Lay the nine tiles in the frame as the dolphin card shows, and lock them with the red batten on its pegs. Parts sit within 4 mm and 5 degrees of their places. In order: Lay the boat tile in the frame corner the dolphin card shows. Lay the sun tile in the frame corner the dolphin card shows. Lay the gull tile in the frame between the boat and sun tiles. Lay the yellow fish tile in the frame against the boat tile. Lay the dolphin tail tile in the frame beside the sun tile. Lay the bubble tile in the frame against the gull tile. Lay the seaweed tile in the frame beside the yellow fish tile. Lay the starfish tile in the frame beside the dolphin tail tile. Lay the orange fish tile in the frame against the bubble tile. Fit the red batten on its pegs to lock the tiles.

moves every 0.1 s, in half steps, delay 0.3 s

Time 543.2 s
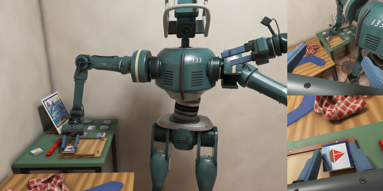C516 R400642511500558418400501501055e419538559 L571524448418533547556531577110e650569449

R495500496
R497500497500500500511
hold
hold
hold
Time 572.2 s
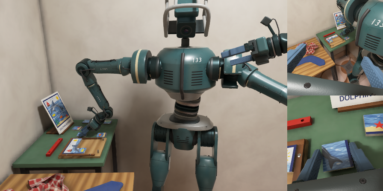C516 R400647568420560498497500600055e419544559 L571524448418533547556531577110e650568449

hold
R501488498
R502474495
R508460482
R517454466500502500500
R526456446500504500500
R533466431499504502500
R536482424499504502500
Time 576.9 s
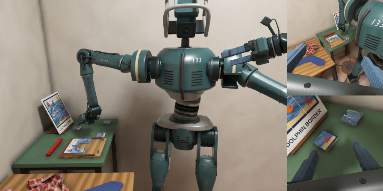C516 R402636589461558571588500548069e421529562 L571524448418533547556531577110e650569449

R485512577500550500500
R489512563500542500500
R493512545502530501500
R495512526502518501500
R498508510500508500500
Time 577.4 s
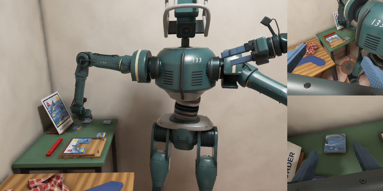C516 R398638613503558582600499497069e420537561 L571524448418533547556531577110e650569449

hold
hold
hold
R500516500
R502532501
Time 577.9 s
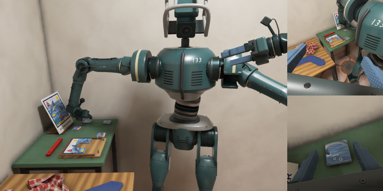C516 R397640618513557581599500485069e419541560 L571524448418533547556531577110e650569449

R502536501
R500528500
R498516499
R500508500
R500502500
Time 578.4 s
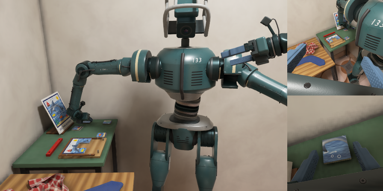C516 R397647618513557581599500485069e419548558 L571524448418533547556531577110e650569449

hold
hold
R500500500500498500477
hold
hold
hold
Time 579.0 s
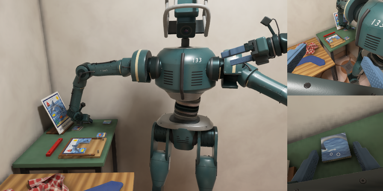C516 R397648618512557581599500485064e419549558 L571524448418533547556531577110e650569449

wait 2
R501486494500498500500
R503474484500492500500
R513466462500480500500
R519466438500468500500
R523468418500456500500
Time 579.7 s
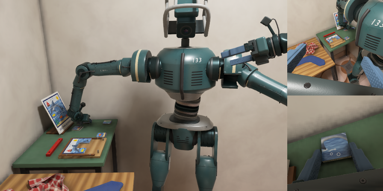C516 R397647618511557581599500486055e419547558 L571524448418533547556531577110e650569449

R525474406500448500500
R526480398500446500500
R526486393500444500500e503494508
R526490393500442500500
R528494392500442500500
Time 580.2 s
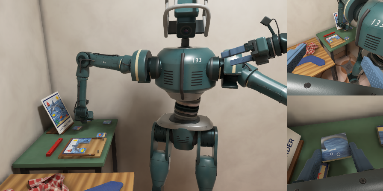C516 R403638597480558579597500524055e421531562 L571524448418533547556531577110e650569449

R528496392502442501500
R529496390502440501500
R530500389500440500500
R529502386500440500500
R529506386502440501500
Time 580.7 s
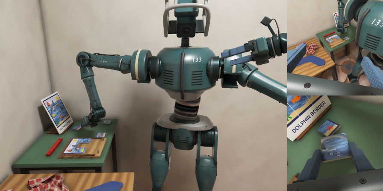C516 R410635568442557558571500570055e419537560 L571524448418533547556531577110e650568449

R530510389500440500500
R527514400500444500500
R522518416500454500500
R515520443500468500500
R508520467500482500500
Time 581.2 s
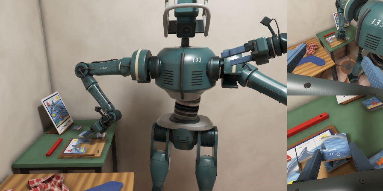C516 R418637538420558519523500597055e419552555 L571524448418533547556531577110e650568449

R504512486500492500500
hold
hold
hold
hold
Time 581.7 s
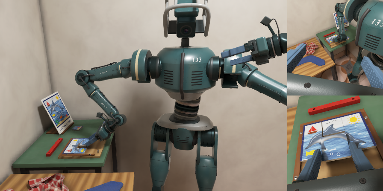C516 R421641527418557501502500600055e419557553 L571524448418533547556531577110e650568449

R502502501513500499500
R503506499527500499500
R502510496522500499500
R502510496
R500506496
R501504498498500499500
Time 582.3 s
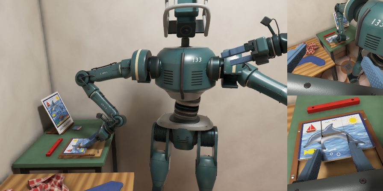C516 R422642526418557508502488599055e419560551 L571524448418533547556531577110e650568449

R500508500485500500500
R500512500473500501500
R499510502479500502500
R499504502492500499510
R501502503498500499507
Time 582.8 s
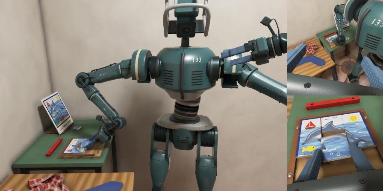C516 R422644526418558505502493600055e419560551 L571524448418533547556531577110e650568449

hold
hold
R503500499
R518500499
R531500499
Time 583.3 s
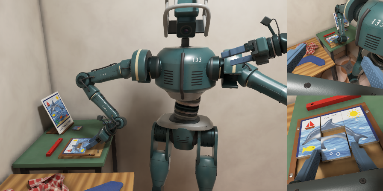C516 R422645527418558501502500600062e420560552 L571524448418533547556531577110e650568449

R524500500
hold
hold
R500500500500500500497
hold
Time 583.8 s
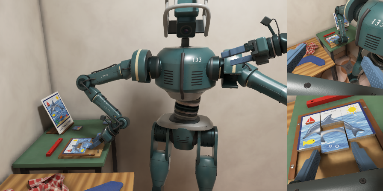C516 R426645526418558501502500600062e420564551 L571524448418533547556531577110e650568449

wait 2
R496500500500500500483
R479500502
R467500501
R471500500
R485500500
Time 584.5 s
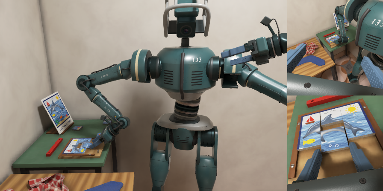C516 R426645526418558501502500600046e420562551 L571524448418533547556531577110e650568449

hold
R503502499
R504502500
hold
hold
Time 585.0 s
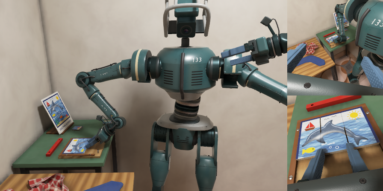C516 R421645527418558501502500600044e419560552 L571524448418533547556531577110e650568449

hold
R502488501
R503478503500502500500
R504470520501510498500
R506470540500520496524
R509474572499538493500
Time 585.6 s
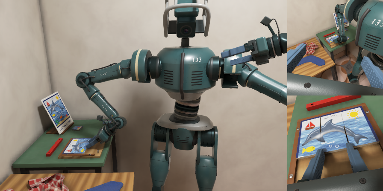C516 R422644527418558501502500600044e419560552 L571524448418533547556531577110e650568449

R512480600498552490500
R515486614497558488500
R517490619495562487500
R517494619494562489500
R516498617491562490500e513430525
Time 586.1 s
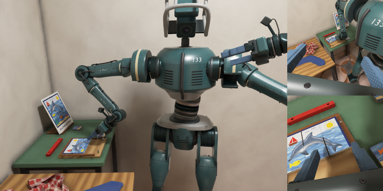C516 R424637541425562522528500596068e419550556 L571524448418533547556531577110e650568449

R517500615491562490500
R517502615491560491500
R517502615490558493500
R516504612488558492500
R515508608487558494500
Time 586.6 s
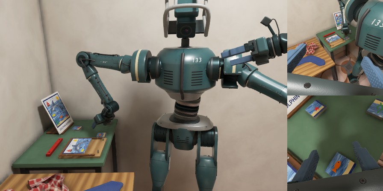C516 R428636576457572555579500561068e422528562 L571524448418533547556531577110e650568449

R516510606489556495500
R516512592490550498500
R511512577490542498500
R509514554492528499500
R505512533496516500500
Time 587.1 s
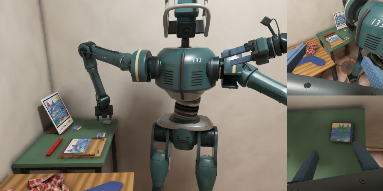C516 R432637606492579561599500512068e424521564 L571524448418533547556531577110e650568449

R502508514498508499500
hold
R500500500500500500500
hold
hold
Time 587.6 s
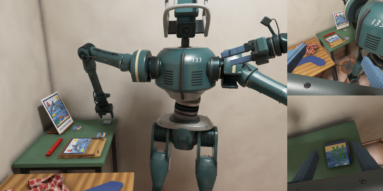C516 R434640617504582557600500493068e423524563 L571524448418533547556531577110e650568449

R501516498
R501532498
R501536498
R498528499
R500516500
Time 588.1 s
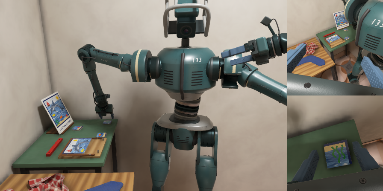C516 R434644616504582557600500493068e422527563 L571524448418533547556531577110e650569449

R500508500
hold
R500500500
R500500500500500500478
hold
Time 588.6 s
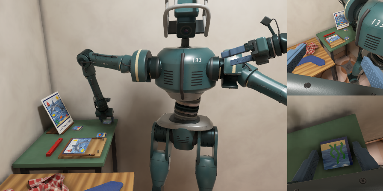C516 R434648616504582557600500493068e421532563 L571524448418533547556531577110e650568449

hold
hold
hold
hold
hold
hold
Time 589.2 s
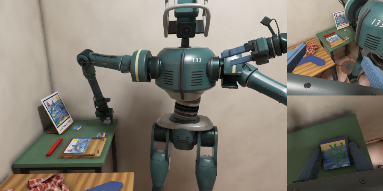C516 R434648616504582557600500493055e421532563 L571524448418533547556531577110e650568449

R501486494500502500500
R499474482500508500500e508466506
R497466462502518501500
R498466436500526500500
R496470415500534500500
R497476400500542500500
R499482394499546497500
R498484392498546499500
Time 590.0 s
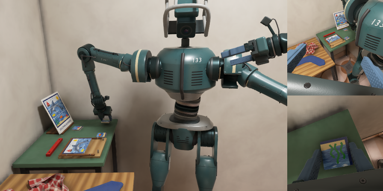C516 R433640606512582556598500478055e423520562 L571524448418533547556531577110e650568449

R496488391500546500500
R496492391500548500500
R496496391500548500500e498518510
R496496391500546500500e496524509
R496498391500546500500
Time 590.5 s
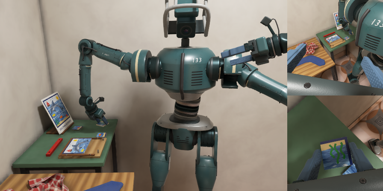C516 R432636577534582546580500440055e425518563 L571524448418533547556531577110e650568449

R497500389498548499500
R495502388498548499500
R495504388500546500500
R496506391500546500500
R495510393500546500500
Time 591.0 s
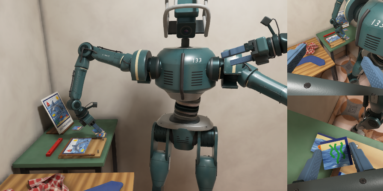C516 R431635550550582529551500414055e423524564 L571524448418533547556531577110e650569449

R496514402499542502500
R497518418499534502500
R498518445500524500500
R499518469500514500500
R499512487
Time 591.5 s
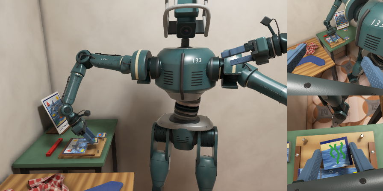C516 R430638519557582505507500400055e419536559 L571524448418533547556531577110e650569449

R499504497
hold
hold
hold
hold
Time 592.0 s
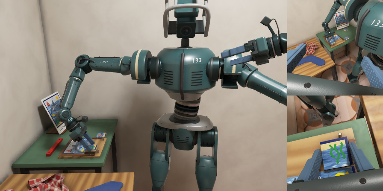C516 R430641513557582499498500400055e419539558 L571524448418533547556531577110e650569449

R500506500
R498512499499500502500
R498516499
R501516498
R497510497
R494504495
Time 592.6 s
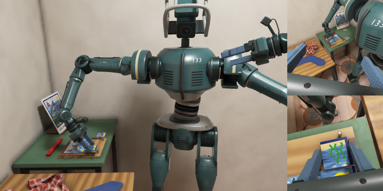C516 R430643513557582499499500400055e419540557 L571524448418533547556531577110e650569449

R494500495
R497500497500500500511
hold
hold
hold
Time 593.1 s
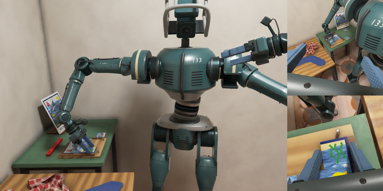C516 R429644512557582499498500400055e418542557 L571524448418533547556531577110e650569449

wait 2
R500490500
R499480502500498500500
R492472512501488498500
R486472527500472496503
R476476544501454494500
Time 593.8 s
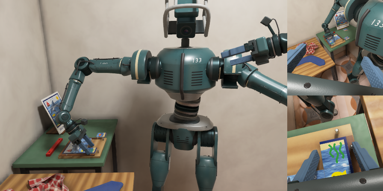C516 R429643512557582499499500400066e419541557 L571524448418533547556531577110e650569449

R469482559501440492500
R466488566503432493500
R465492568505430494500
R465494568505428494500
R465494568505428494500
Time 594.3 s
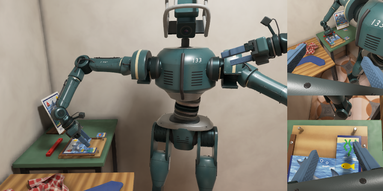C516 R423637523557579522536500407069e418541557 L571524448418533547556531577110e650569449

R465496568507428494500
R464496567509430495500
R464498567508430497500
R464498567510428498500
R465500568509428500500
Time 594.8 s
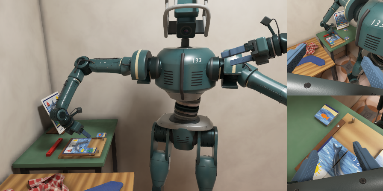C516 R414635541534575557586500450069e418541557 L571524448418533547556531577110e650569449

R465502570509430500500
R463502569508430501500
R464502567507430503500
R464502567507430503500e508470512
R464502567508428506500e506476507
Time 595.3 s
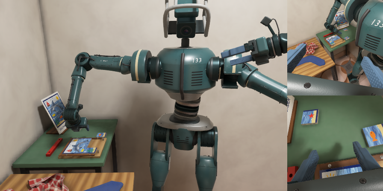C516 R404635559490569572599500514069e420533559 L571524448418533547556531577110e650569449

R463504564506428507500
R462504566506430505500
R463506562506430507500
R467508560504432506500
R471510551502442505500
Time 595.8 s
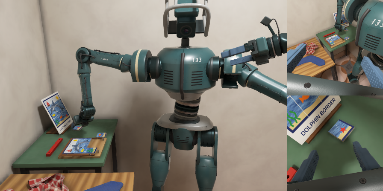C516 R395636576448563557574500567069e421528560 L571524448418533547556531577110e650569449

R475510541502452505500
R483510528500466504500
R490510517501478503500
hold
hold
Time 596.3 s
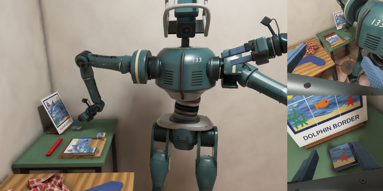C516 R387638591422558522527500596069e419534559 L571524448418533547556531577110e650568449

hold
hold
R500516500
R500532500
R500536500
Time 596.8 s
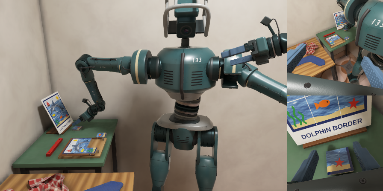C516 R386640594419558515517500598069e419538559 L571524448418533547556531577110e650568449

R500528500
R501516498
R501508498500498500500
hold
hold
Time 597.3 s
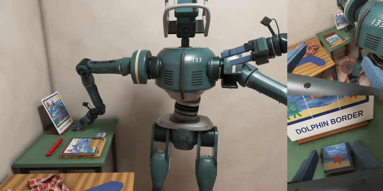C516 R385646594419557515518500598069e419545560 L571524448418533547556531577110e650568449

hold
R499500502500500500477
hold
R500500500
hold
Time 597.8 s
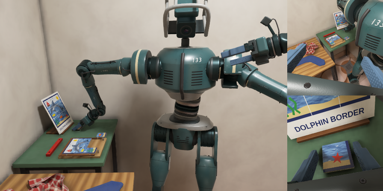C516 R385647594419557514517500599067e419546560 L571524448418533547556531577110e650568449

hold
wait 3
R504486495
R510472487
R523462469500498500500
R538460449500496500500
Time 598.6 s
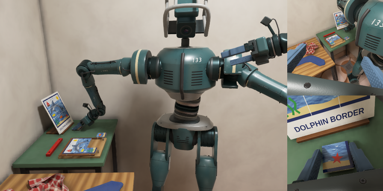C516 R386647594419557514517500599055e419545560 L571524448418533547556531577110e650568449

R553464431500494500500
R562470420500492500500
R566478416499492502500
R567488414499492502500
R567494414500492500500
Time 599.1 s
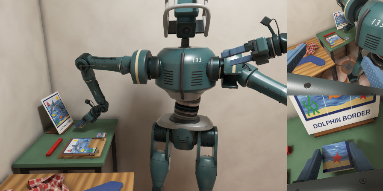C516 R394638583419558512514499599055e419536559 L571524448418533547556531577110e650568449

R568498412500492500500
R568502412498492499500
R564508415498494499500
R558514423500494500500
R548520436500494500500
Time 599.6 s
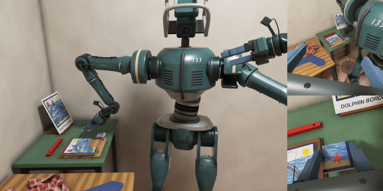C516 R412634560418557506507499600055e419538559 L571524448418533547556531577110e650568449

R533522456
R517522477500498500500
R507514490
hold
hold
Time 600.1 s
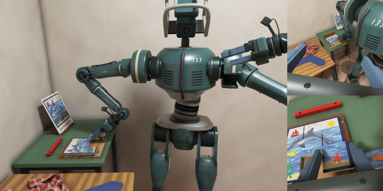C516 R426638541418558502502500600055e419554557 L571524448418533547556531577110e650568449

hold
R499506502
R499512502500498500500
R499516502
R499516502
R498512505
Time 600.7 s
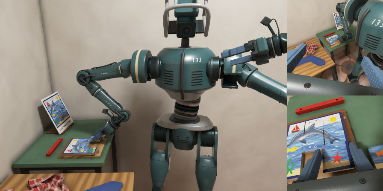C516 R427641540418558502502500600055e420558556 L571524448418533547556531577110e650568449

R495506506
R496502505
R497500503500500500511
hold
hold
